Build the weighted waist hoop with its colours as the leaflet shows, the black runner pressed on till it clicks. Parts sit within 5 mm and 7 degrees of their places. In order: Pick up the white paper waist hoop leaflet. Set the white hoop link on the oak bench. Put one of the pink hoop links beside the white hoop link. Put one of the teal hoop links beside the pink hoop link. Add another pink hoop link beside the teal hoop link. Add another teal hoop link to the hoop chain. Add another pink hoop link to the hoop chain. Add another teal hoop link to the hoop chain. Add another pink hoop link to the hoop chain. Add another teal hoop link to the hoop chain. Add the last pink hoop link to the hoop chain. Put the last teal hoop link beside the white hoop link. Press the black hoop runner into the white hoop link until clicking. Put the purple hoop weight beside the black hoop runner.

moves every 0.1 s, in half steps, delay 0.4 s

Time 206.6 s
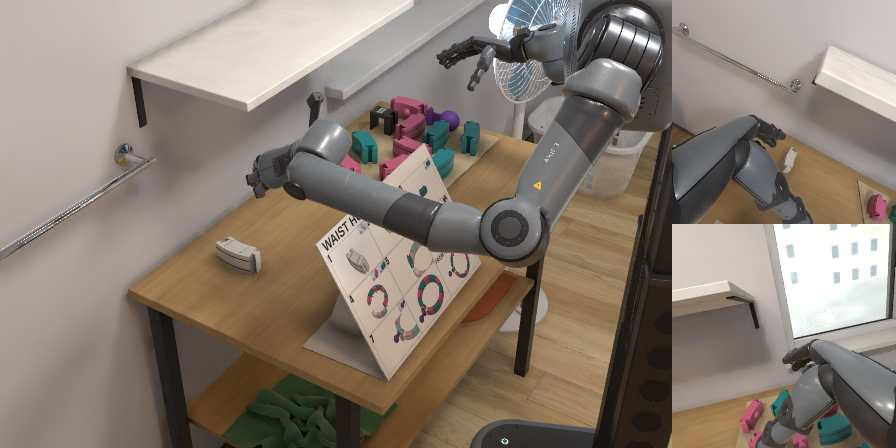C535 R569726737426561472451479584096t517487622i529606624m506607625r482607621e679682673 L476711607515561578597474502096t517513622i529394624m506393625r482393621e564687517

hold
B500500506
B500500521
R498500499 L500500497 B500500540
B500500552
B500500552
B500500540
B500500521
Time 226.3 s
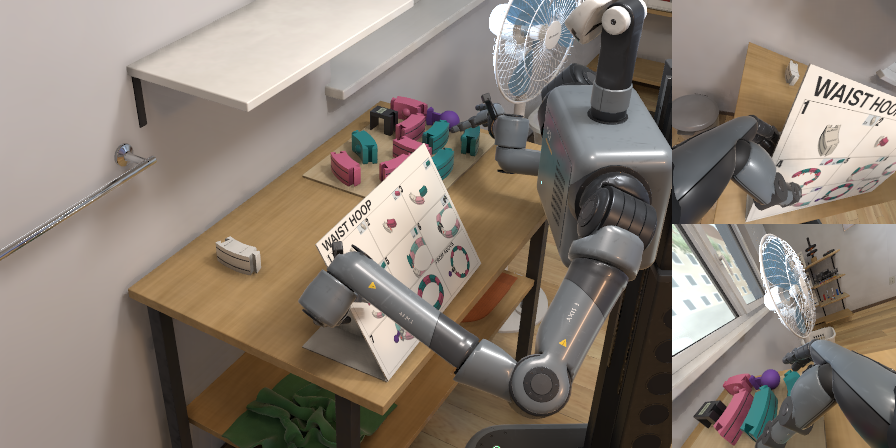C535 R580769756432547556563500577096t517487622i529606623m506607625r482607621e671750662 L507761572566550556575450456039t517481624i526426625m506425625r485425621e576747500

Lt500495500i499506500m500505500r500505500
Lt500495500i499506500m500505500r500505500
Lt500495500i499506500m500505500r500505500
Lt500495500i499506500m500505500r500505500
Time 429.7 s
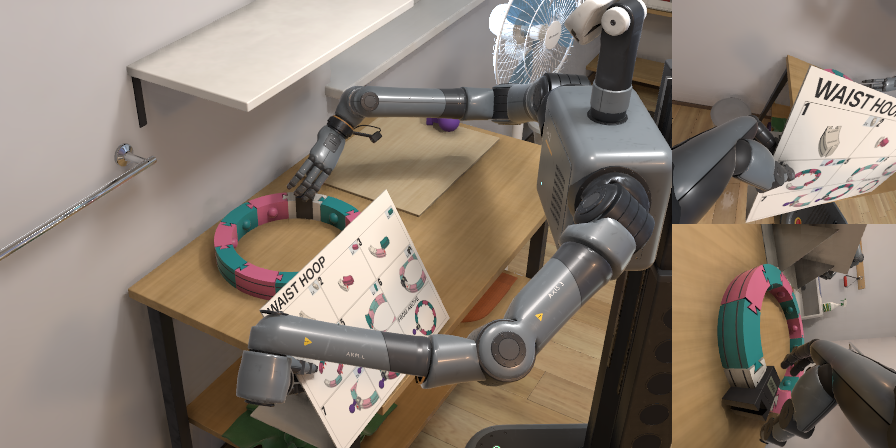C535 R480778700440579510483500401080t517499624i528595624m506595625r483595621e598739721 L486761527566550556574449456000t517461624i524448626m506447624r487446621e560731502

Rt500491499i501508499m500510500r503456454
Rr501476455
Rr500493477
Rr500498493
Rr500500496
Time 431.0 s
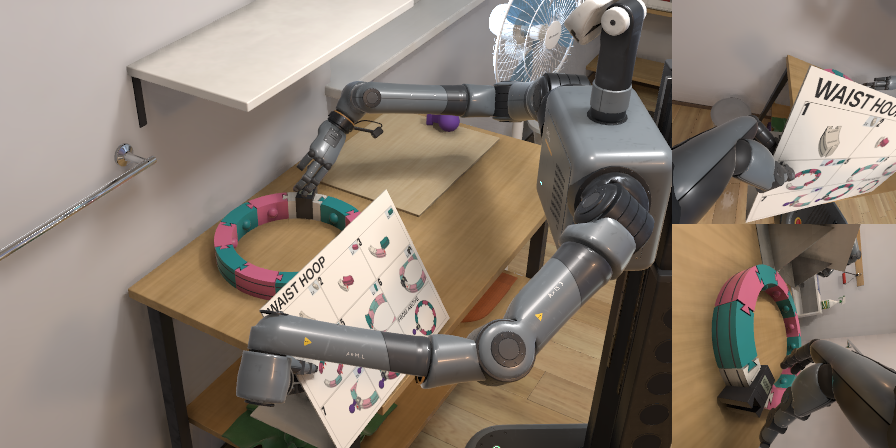C535 R481773700442580514477500403079t517500624i528593625m506597625r487540567e601737722 L486761527566550556574449456000t517461624i524448626m506447624r487446621e560731502

R517496517496536493500t500499499i500500499
R518496519495538491500t500499500i500499500m500498500
R518498519493538493500t500513501i499493501m500493500r500500498
R518498519494536494500t500500499i500499500m500500499r500499500
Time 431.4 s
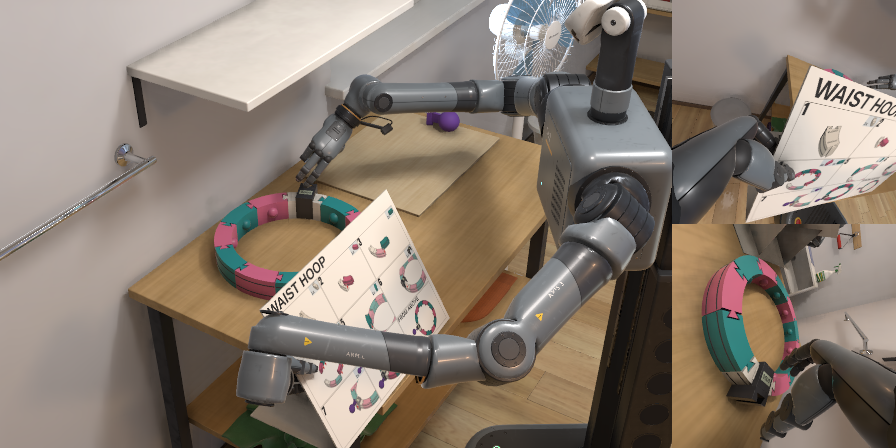C535 R485771705452584525452499412077t517500625i528593625m506594625r487540567e606735724 L486761527566550556574449456000t517461624i524448626m506447624r487446621e560731502

R519500520493536493500t500502500i500498500m500499500r500499500
R519500520492536494500t500494499i500503499m500503500r500500501
R519502520492536494500
R518502522492536494500
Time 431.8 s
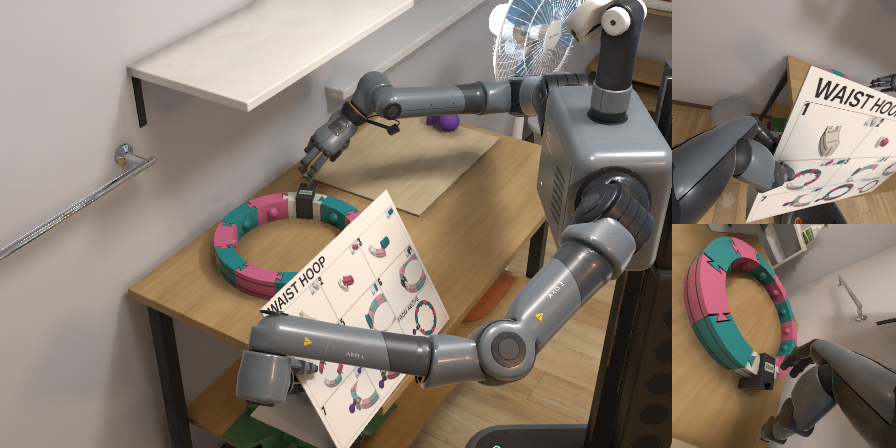C535 R489770709465588533430499429067t517506625i527590625m506589625r487540566e609737724 L486761527566550556574449456000t517461624i524448626m506447624r487446621e560731502

R518500522493536496500m500501500
R519502520493536496500 Lt508468484m500509495r500504498
R521502522490536496500
R522502523489536497500
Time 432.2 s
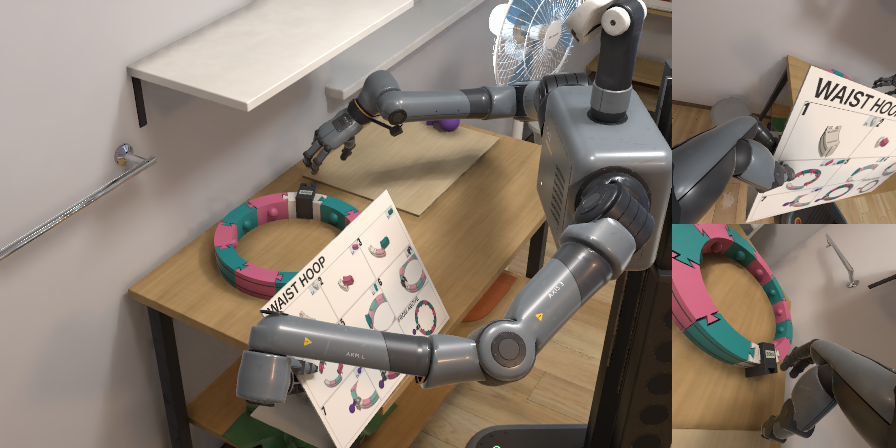C535 R494771713479591535413499451073t517502624i528592625m506591625r487540567e611739722 L486761527566550556574449456000t517461624i524448626m506447624r487446621e560731502

R521502525490536498500
R521502525492536497500
R522502523490536498500
R522502523490536501500 Lt507468484r499503499
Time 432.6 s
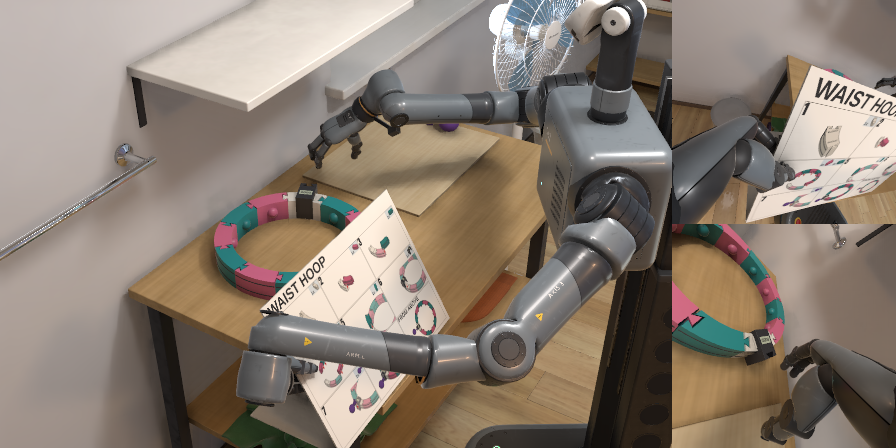C535 R498771718492594532403499477074t517501624i528592624m506592625r487540567e613743720 L486761527566550556574450456000t518461624i524448625m506447624r487446621e560731502

R523502525490536501500
R525502526490536501500
R525502526490536501500
R525502526490536501500
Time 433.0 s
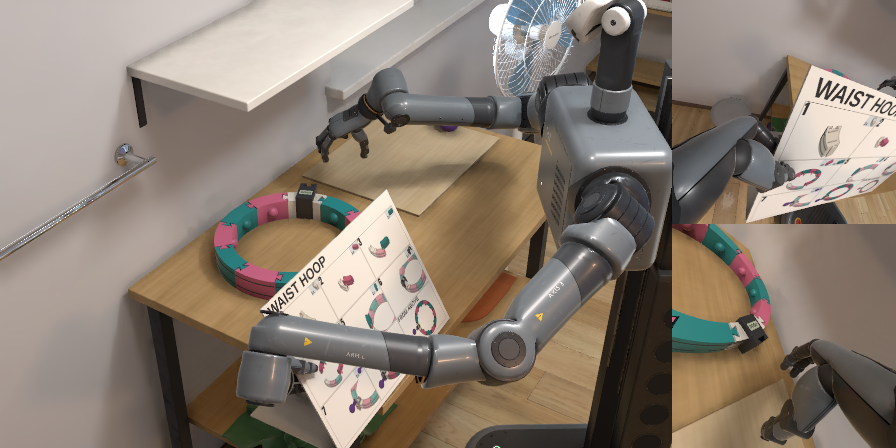C535 R503772723501597526400499505074t517501624i528592624m506592625r487540567e615746718 L486761527566550556574450456000t518461624i524448625m506447624r487446621e560731502

R525500526489536503500
R526500527490536504500
R526500527491534505500
R526498527491534505500
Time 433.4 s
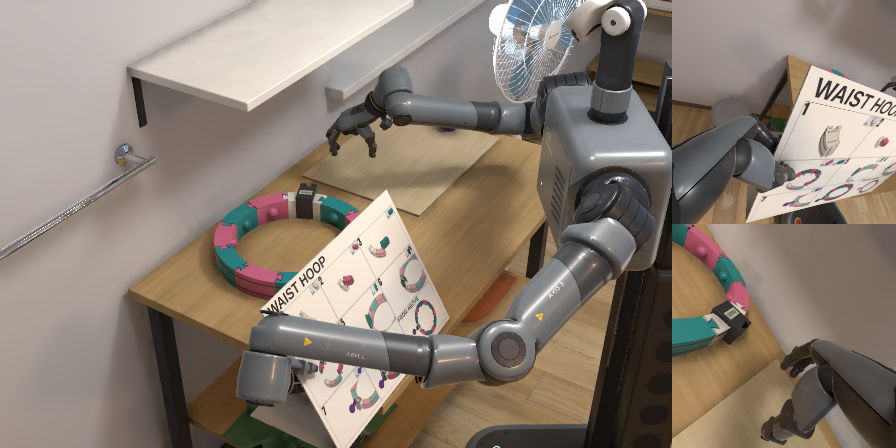C535 R509772729505598517405500532074t517501624i528592624m506592625r487540567e617749716 L486761527566550556574450456000t518461624i524448625m506447624r487446621e560731502

R529498528490536507500
R530498529491536508500
R529498528493536507500
R528496529493536507500
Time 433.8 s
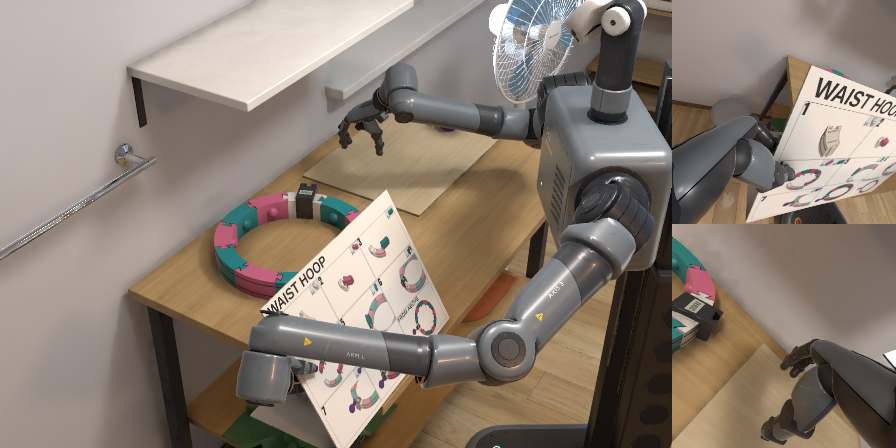C535 R514772734505600507417500556074t517501624i528592624m506592625r487540567e619753713 L486761527566550556574450456000t518461624i524448625m506447624r487446621e560731502

R529496530493534510500
R532498530493534510500e513510488
R532494530494536511500e512508489
R532494530494536511500
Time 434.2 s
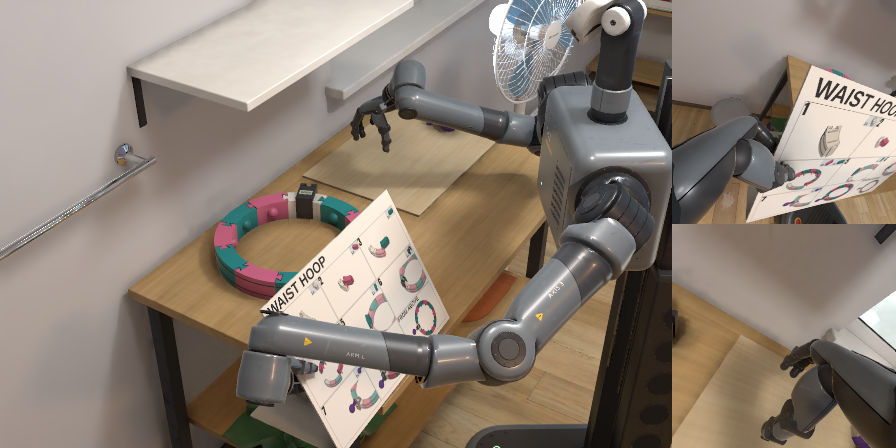C535 R520772740500600500436500577074t517501624i528592624m506592625r487540567e621756709 L486761527566550556574450456000t518461624i524448625m506447624r487446621e560731502

R533494532495534513500
R533496532495534513500 L500500500
R533494532498534513500
R535494533498534513500
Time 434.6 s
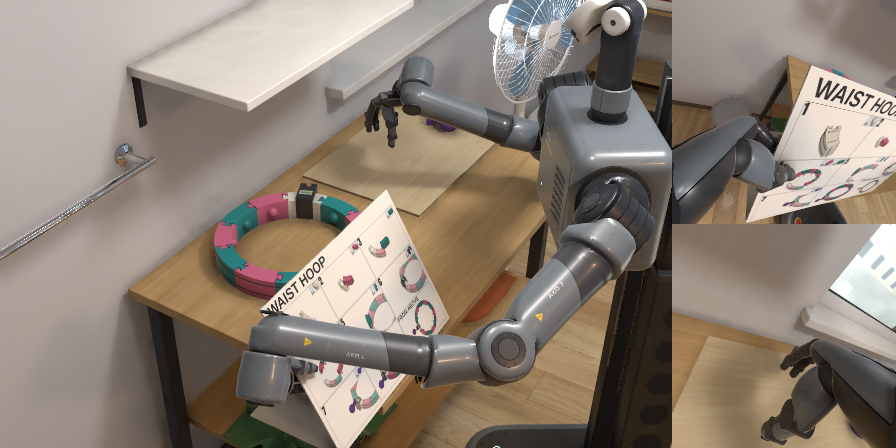C535 R527771747491599495459501591074t517501624i528592624m506592625r487540567e624758706 L486761527566550556574450456000t518461624i524448625m506447624r487446621e560731502

R536496535498534516500
R536496535500534514500
R536496535501534516500
R537498536502534517500e509510483
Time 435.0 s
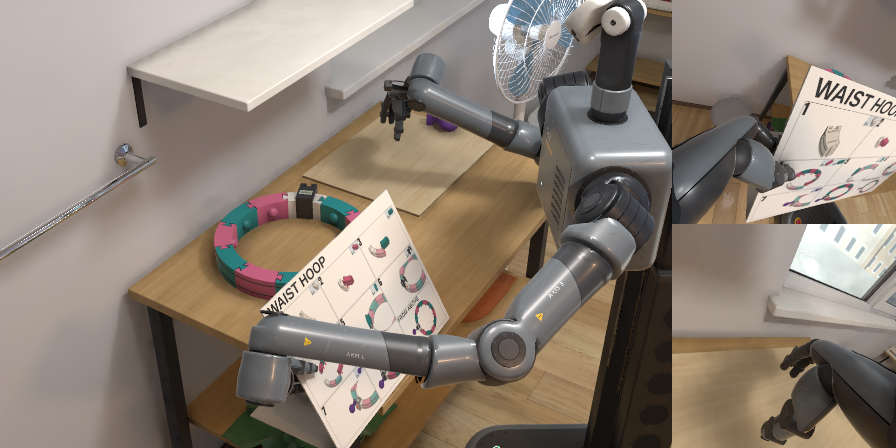C535 R534770754479598496484501599074t517501624i528592624m506592625r487540567e625762702 L486761527566550556574450456000t518461624i524448625m506447624r487446621e560731502

R539498538504534516500e510508485 Lt506468484m500508496r499503499
R539500538504534516500e507510482
R542502538505534517500
R543504539507532516500
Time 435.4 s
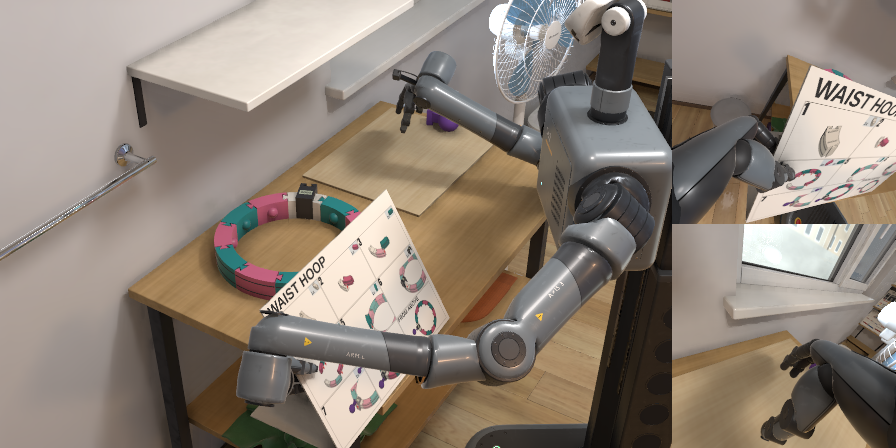C535 R541769762467594502510501600074t517501624i528592624m506592625r487540567e627764697 L486761527566550556574450456000t518461624i524448625m506447624r487446621e560731502

R544506541508532517500
R546508542509532519500
R549508545512532519500
R550506546514530517500e510508479
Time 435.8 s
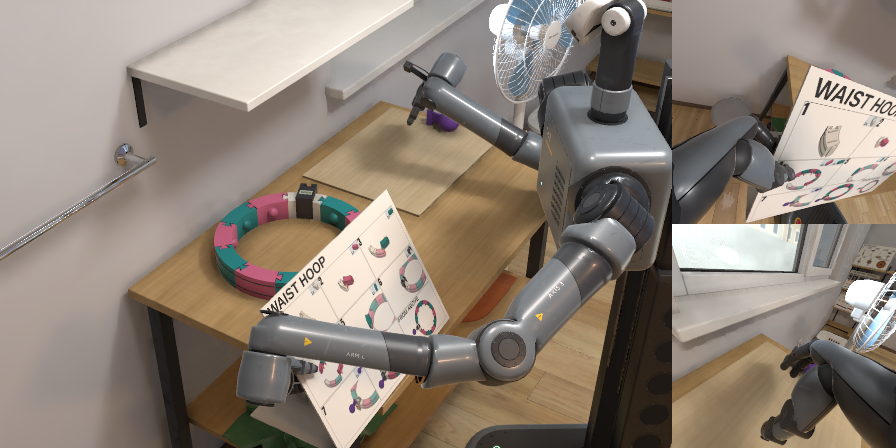C535 R548768770459590513532501595074t517501624i528592624m506592625r487540567e628766694 L486761527566550556574450456000t517461624i524448625m506447624r487446621e560731502

R553506546515530519500e510506482
R557502551518528519500
R551508548517524517500
R542520541514518514500
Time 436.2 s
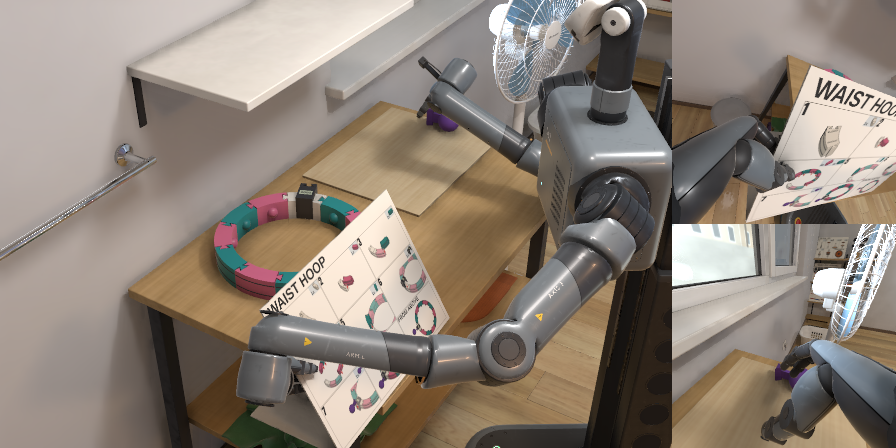C535 R560770781451581532556500583074t517501624i528592624m506592625r487540567e630769688 L486761527566550556574449456000t517461624i524448626m506447624r487446621e560731502

R529532528511512509500
R517534515506506503500
R507526504501504501500
R501512501
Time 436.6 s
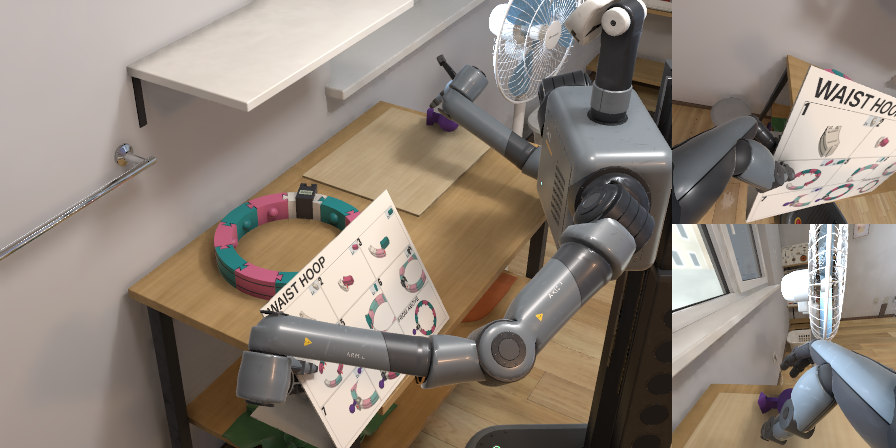C535 R571771793449569551571500571074t517501624i528592624m506592625r487540567e631771684 L486761527566550556574449456000t517461624i524448626m506447624r487446621e560731502

hold
R500500500
hold
hold
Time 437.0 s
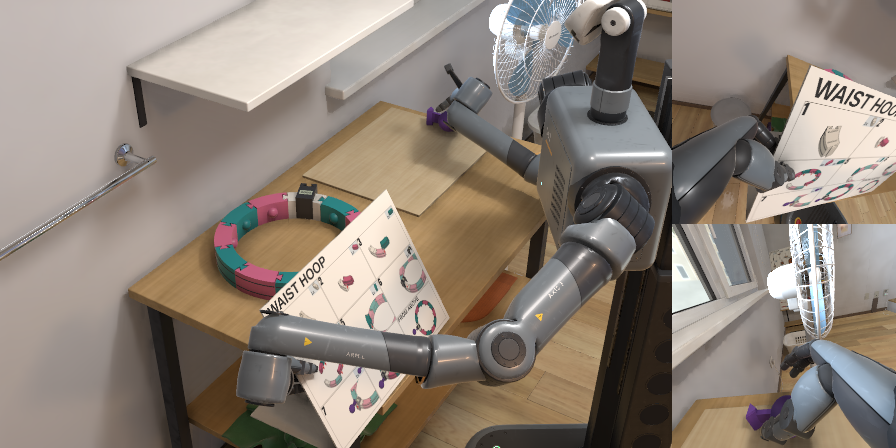C535 R574777796449566555574500567074t517501624i528592624m506592625r487540567e630771682 L486761527566550556574449456000t517461624i524448626m506447624r487446621e560731502

R499506501
R497514500499502499500e501498501
R497522500
R500528500
R500534500
R500536500
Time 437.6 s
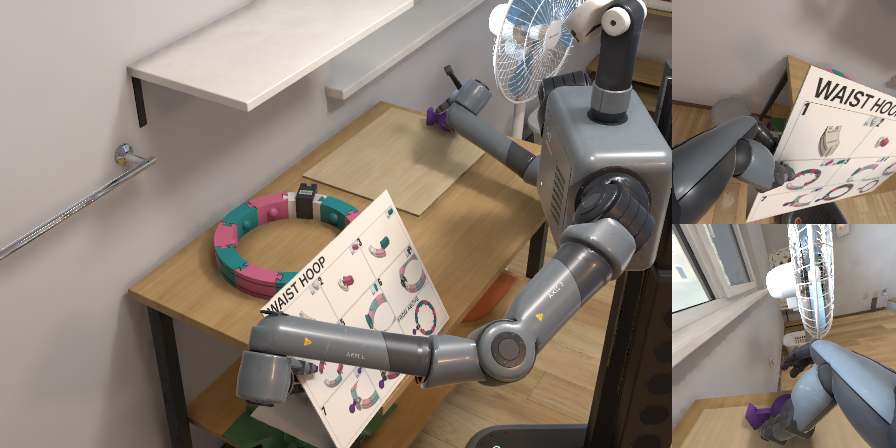C535 R574778796449566556574500567074t517501624i528592624m506592625r487540567e630771682 L486761527566550556574449456000t517461624i524448626m506447624r487446621e560731502

R500530500
R500522500
R500516500
R500512500
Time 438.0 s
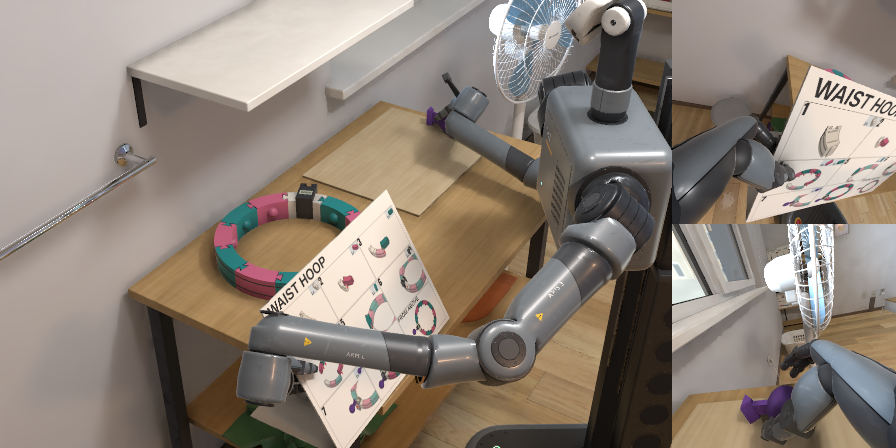C535 R573785796450567556575500567074t517501624i528592624m506592625r487540567e630772680 L486761527566550556574449456000t517461624i524448626m506447624r487446621e560731502

hold
hold
hold
Rt500505500i499494500m500495500
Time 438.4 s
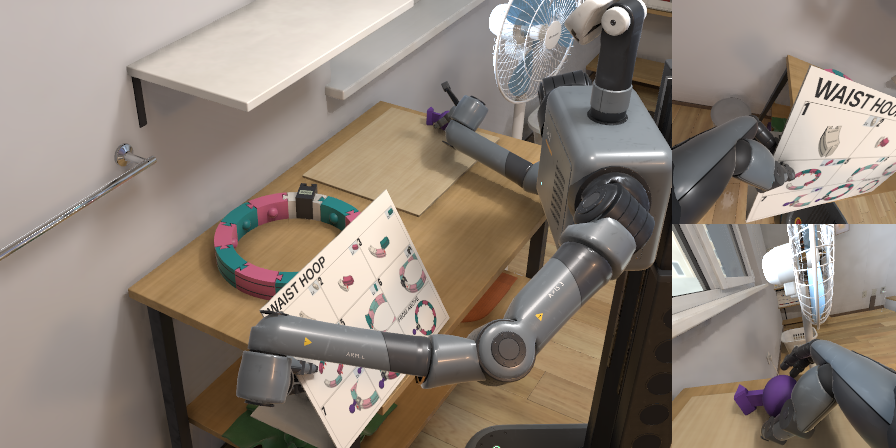C535 R573789796450567556575500567074t517501624i528592624m506592625r487540567e629772679 L486761527566550556574449456000t517461624i524448626m506447624r487446621e560731502

hold
Rt500505500i499494500m500495500
Rt500504500i499494500m500495500
Rt500504500i499494500m500495500
Rt500504500i499495500m500495500
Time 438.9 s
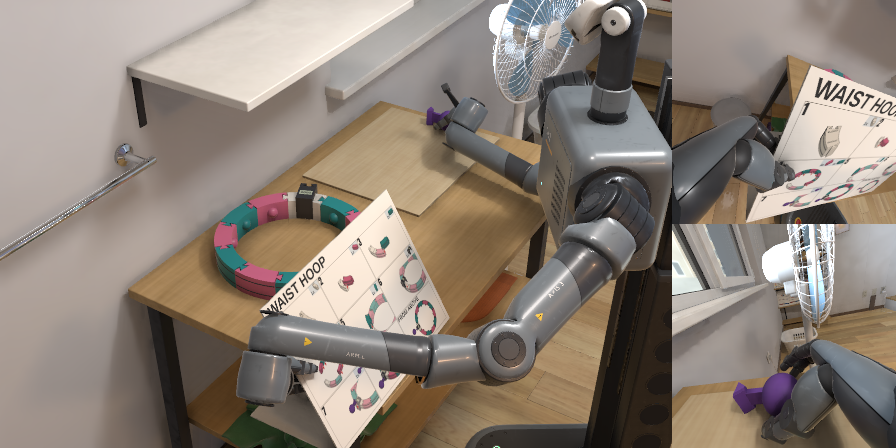C535 R573790796450567556575500567067t517505624i527588624m506588625r487540567e629772679 L486761527566550556574449456000t517461624i524448625m506447624r487446621e560731502

Rt500504500i500495500m500495500
Rt500499500i500495500m500495500
Ri500495500m500495500
Ri500499500m500495500
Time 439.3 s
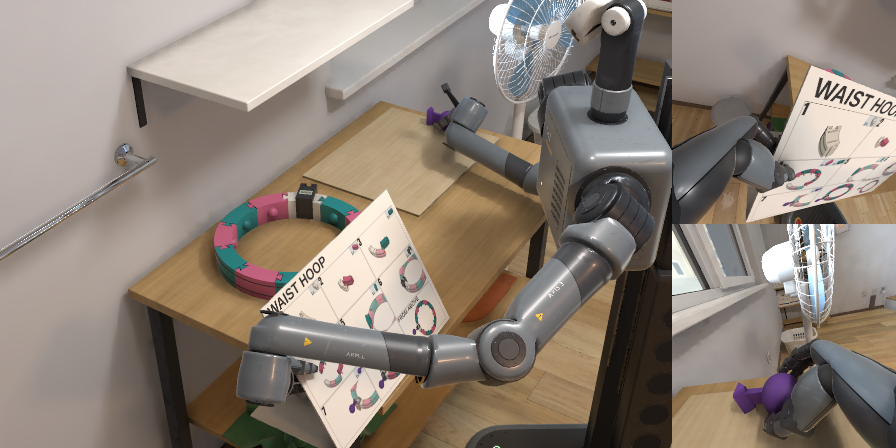C535 R573790796450567556575500567057t517508624i527581624m506583625r487540567e629772679 L486761527566550556574449456000t517461624i524448626m506447624r487446621e560731502

Ri500501500m500495500
Rt500501500i500499500m500499500
Rt501514499i499493499m500495498r500500498
Rt502527496i499487498m500489496r500500497
Rt502536493i499483497m500484495r500500497
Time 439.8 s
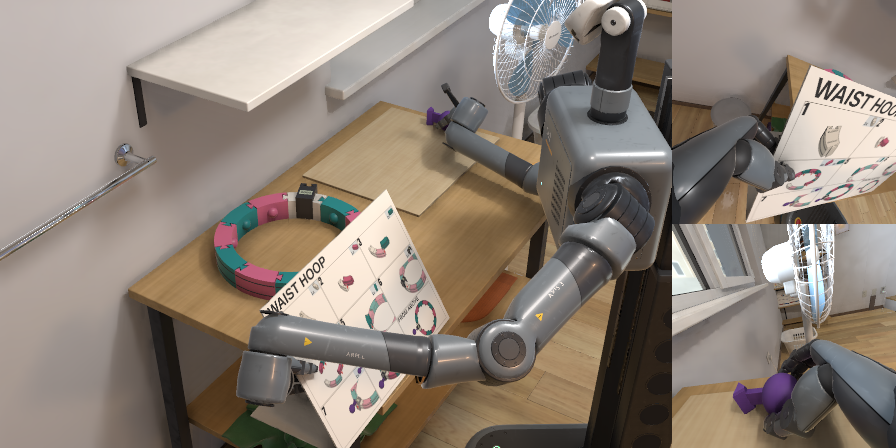C535 R573790796450567556575500567053t517507624i526577625m506576625r487540567e629772679 L486761527566550556574449456000t517461624i524448626m506447624r487446621e560731502

Rt502534493r500500497
R503488500t502535492i498481496m500482494r500500497
R503466500r500500497e508496509
R500438500r500500497e508492517
R497416497500498500500e504492521
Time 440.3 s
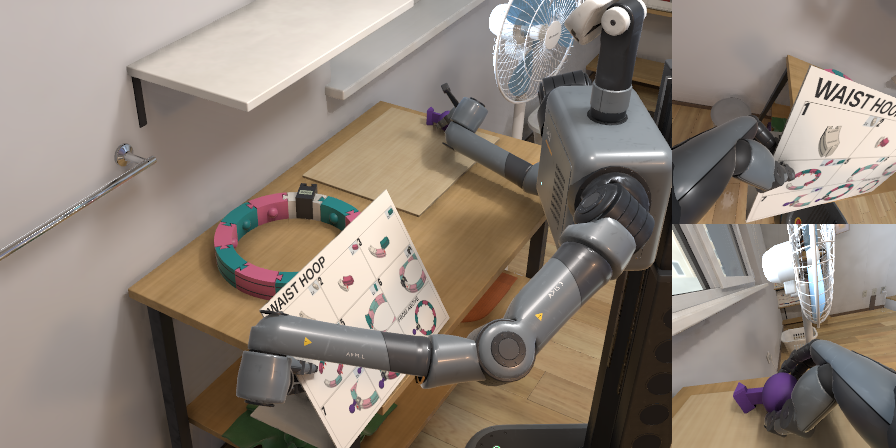C535 R573790796450567556575500567047t517511623i526575624m506575624r487540564e629772679 L486761527566550556574449456000t517461624i524448626m506447624r487446621e560731502

R486416486497490497500t506535492r500501497e502490523
R462434469493478493500e508490523
R449454461492470489500
R450468462490466487500r500501499
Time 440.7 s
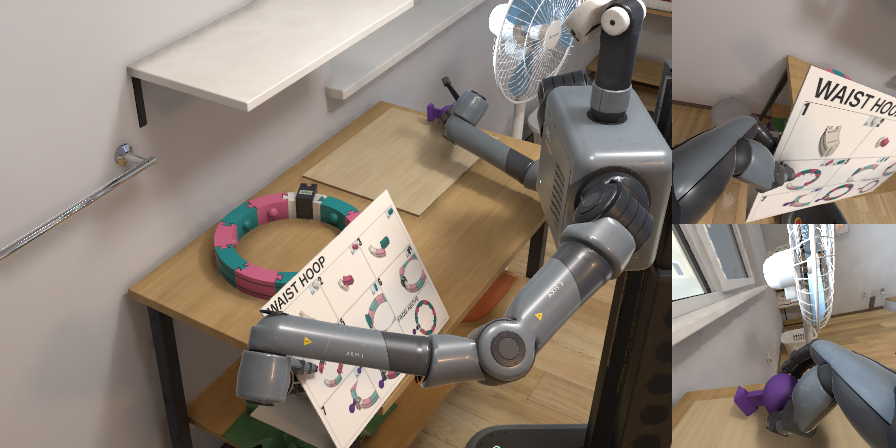C535 R573781796450567555575500567047t514511623i526574625m506575624r487540560e630771682 L486761527567550555574449456000t517461624i524448626m506447624r487446621e560731502

R453478462492466489500
R450482459493464490500
R447484459493464490500e509486521
R446486458495464491500e508486523
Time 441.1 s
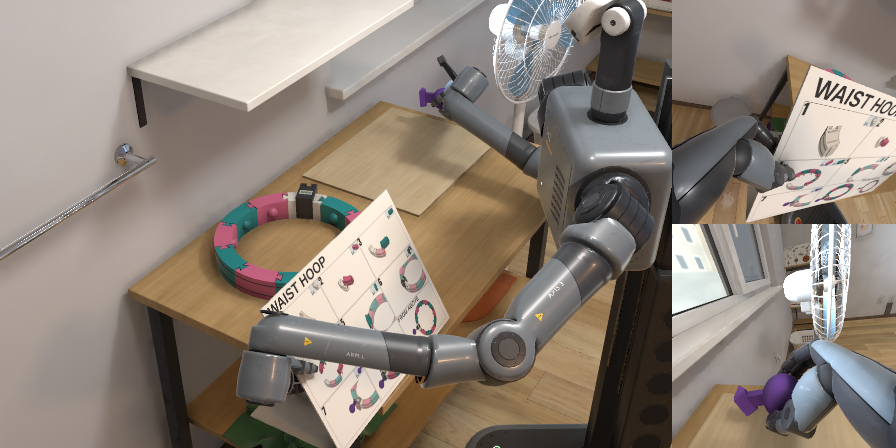C535 R565768789446573543562499578047t515511623i526574625m506575624r487541558e632769687 L486761527567550556574449456000t517461624i524448626m506447624r487446621e560731502

R446490458497464491500e505488520
R444490456497464491500t506536492m500482495r500501499e501488518
R443492455497464494500e498488518
R443492455499462496500
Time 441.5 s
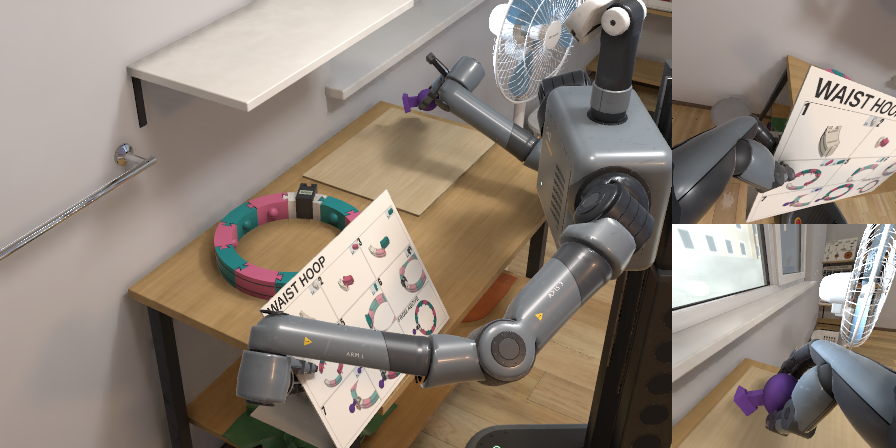C535 R553766779444579524539499592047t515511623i526574625m506575624r487542557e634766691 L486761527566550556574449456000t517461624i524448626m506447624r487446621e560731502

R444494456499462496500
R442494456499462499500
R442496456500464500500
R443496455500464500500
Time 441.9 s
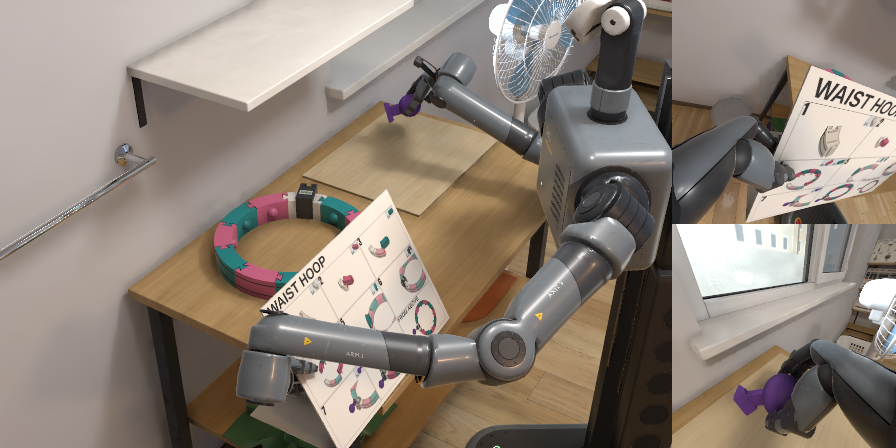C535 R541764769444583507512500599047t516511624i526574625m506574624r486543556e633764695 L486761527566550556574449456000t517461624i524448626m506447624r487446621e560731502

R443498455499462501500e490488521
R443498455498462504500e490488521
R443500455498464504500
R443500458497464506500
